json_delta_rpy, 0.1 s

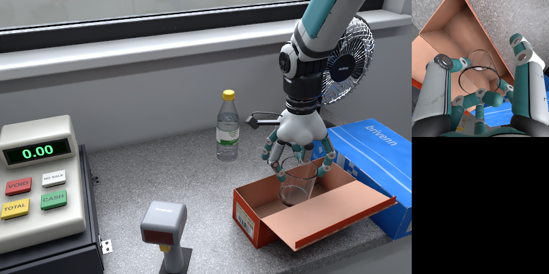R 334 -445 141, -10 0 -99, -63 -78 6, 72, tips 0 -44 147, 85 -28 147, 27 33 148, -28 35 149, 20 7 93. Camera 271 171 612, 35 -76 -55, -91 -42 -1

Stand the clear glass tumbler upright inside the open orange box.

{"arm": {"position": {"x": 0.1, "y": 0.0, "z": -12.4}, "grip": 0.36}}
